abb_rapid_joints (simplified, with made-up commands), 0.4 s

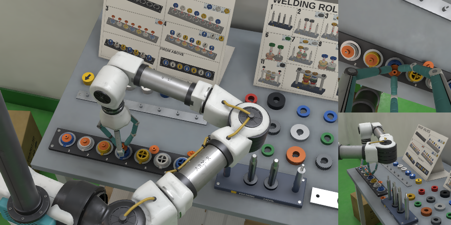R joints 92 27 -84 118 -90 95 1, 366 0 53, 0 0 -100, 0 -100 0, 17, tips 0 -14 197, 13 7 198, -14 7 198. Torso joints 291. Base. Camera -313 -524 1468, 49 26 -83, 41 -91 -4
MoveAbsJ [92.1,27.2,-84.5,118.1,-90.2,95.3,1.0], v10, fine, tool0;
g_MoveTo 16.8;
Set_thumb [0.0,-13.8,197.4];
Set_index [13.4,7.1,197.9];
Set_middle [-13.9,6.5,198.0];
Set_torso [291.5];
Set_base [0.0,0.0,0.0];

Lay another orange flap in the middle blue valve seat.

MoveAbsJ [91.1,27.0,-85.5,117.9,-91.6,94.9,1.0], v30, fine, tool0;
g_MoveTo 1.9;
Set_thumb [0.0,-7.6,195.4];
Set_index [2.9,1.4,194.3];
Set_middle [-2.8,1.5,194.3];
Set_base [0.0,0.1,0.0];
